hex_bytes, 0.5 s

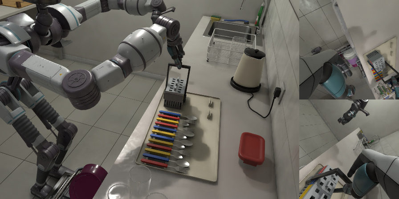R 187 574 1191, 37 93 -8, 23 -1 97, 11, tips 22 36 153, 23 80 155, 9 54 93. L 73 559 1511, -17 0 -99, -1 -100 0, 29, tips 22 -34 153, 30 -82 155, 6 -83 154. Base. Camera 1699, 4 56 83, 100 -7 0

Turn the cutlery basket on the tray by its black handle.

8107FF826800800800F617F48418008097CF802800800800800800800800800800C22800800800800800800800800800800800800
